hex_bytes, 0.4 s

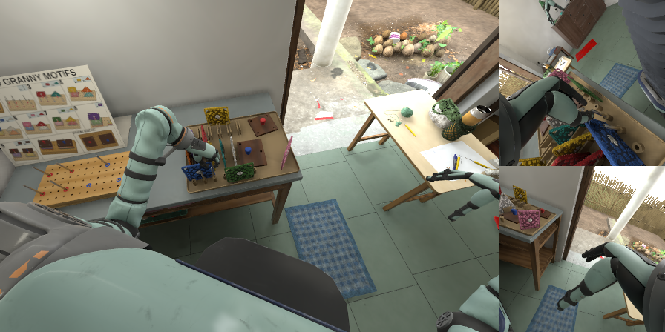R 449 442 176, -43 90 0, 0 0 100, 81, tips 13 -10 103, 18 89 104, 3 90 105. L -138 513 318, 0 100 -1, -100 0 -1, 6, tips 13 -26 104, 13 -53 105, 6 -36 62. Base. Head 20 54. Camera 617, -2 85 52, 100 3 0

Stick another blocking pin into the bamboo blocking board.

80080080080080080000080080080080080080080080080080680C90E8017E6804EBE800800800800800800800800800800800800800800
